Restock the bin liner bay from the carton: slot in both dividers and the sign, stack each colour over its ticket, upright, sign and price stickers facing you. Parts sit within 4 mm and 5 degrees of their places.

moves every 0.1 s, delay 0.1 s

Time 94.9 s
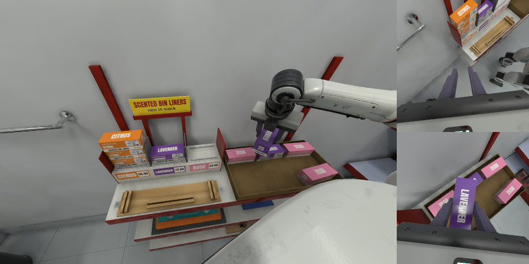C542 R566592346523592533585498447053e620538297 L388556275518591538590500457030e373541190 E470541

R450482500500457499500
R449486500500458499500e491493512 Le499500500
R447490500500458500500e490492513 Le499500500
R446494499500457500500e488493514 Le499500500
R445499498500457499500e486495516
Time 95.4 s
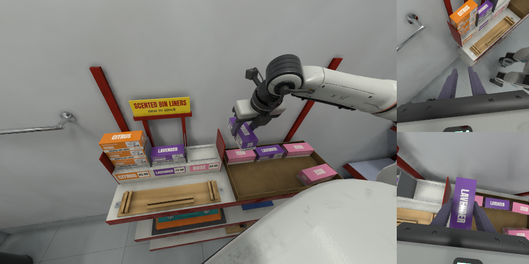C542 R538585346494592540597496525053e615536304 L388557275518591538590500457030e373542190 E470541

R445500498500457500500
R445500497500457500500
R445500496501457500500
R445501496501457500500
R445501496501458500500e466495524
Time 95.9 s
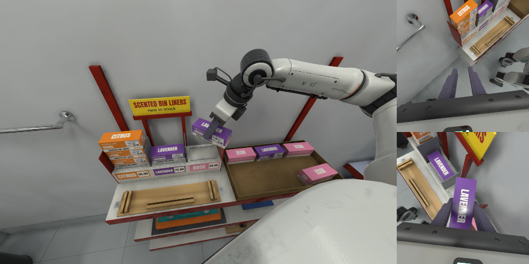C542 R508584344468592524548494587053e604533314 L388556275518591538590500457030e373542190 E470541

R442501495501460500500e457494526
R439501496501464501500e449496526
R440502497501475501500
R445502498501486501500
R459502499
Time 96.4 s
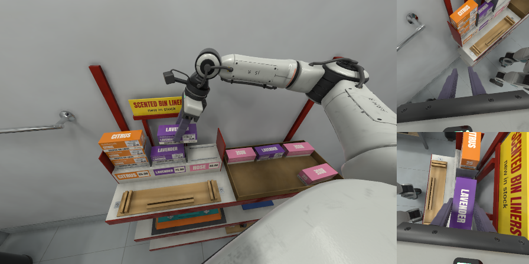C542 R476585342460592501489494599053e580531328 L388556275518591538590500457030e373542190 E470541

R474502500
R488501501500500501500
hold
R500500501500500500500
R501500500
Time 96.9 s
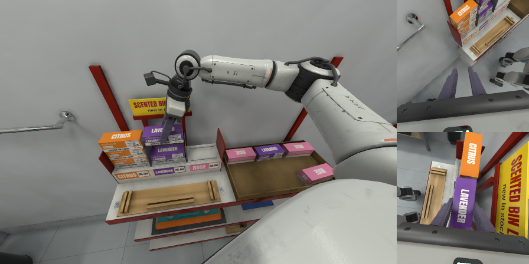C542 R466586342459591500486493599053e568531331 L388556275518591538590500457030e373542190 E470541

R501501500
R500505501
R500513501
R499523502
R499530503
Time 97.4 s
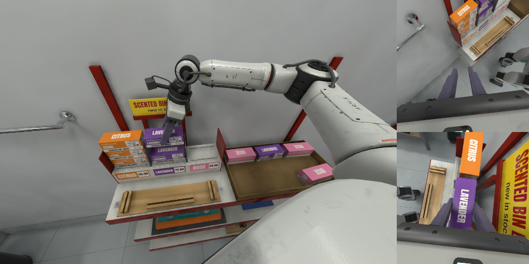C542 R466590342459591500486493599053e568532331 L388556275518591538590500457030e373542190 E470541

R499528502
R500520502
R500513501
R500510501500500500523
R500505501
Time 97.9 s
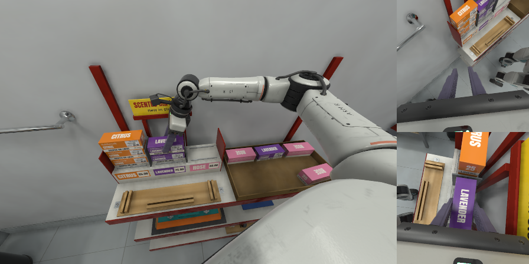C542 R466602343459591500486493599053e567538331 L388556275518591538590500457030e373542190 E470541

hold
R500501500
hold
hold
hold
R500492500
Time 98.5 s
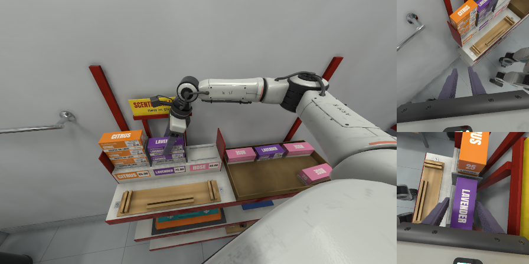C542 R465603343459591500486493599076e567539331 L388556275518591538590500457030e373542190 E470541

R501482499
R506472496e508484498
R515467494500500500487e514482496 Le501497498
R534476496
R552489498
